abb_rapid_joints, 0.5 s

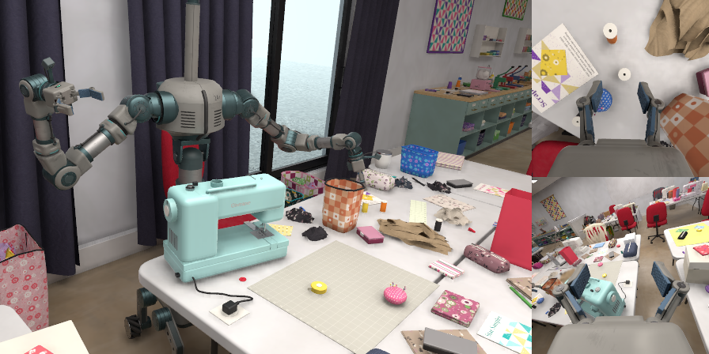R joints 13 49 62 120 -80 85 4, 356 -474 551, 89 45 -7, 42 -87 -26, 96. L joints -15 52 37 92 -137 86 28, 332 705 125, 24 27 -93, 75 -66 0, 58. Torso joints 376. Base. Camera 1610 -759 793, -77 55 -33, 56 83 7
T_ROB_R: MoveAbsJ [12.5,49.4,61.6,120.4,-80.3,84.8,3.6], vmax, fine, tool0;
T_ROB_R: g_MoveTo 96.0;
T_ROB_L: MoveAbsJ [-14.7,52.0,36.9,92.4,-136.7,85.6,27.5], vmax, fine, tool0;
T_ROB_L: g_MoveTo 58.0;
Set_torso [375.9];
Set_base [0.0,0.0,0.0];

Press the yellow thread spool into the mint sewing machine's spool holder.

T_ROB_L: MoveAbsJ [-14.4,51.7,36.1,91.8,-137.3,84.6,27.8], vmax, fine, tool0;
Set_base [0.0,0.1,0.0];
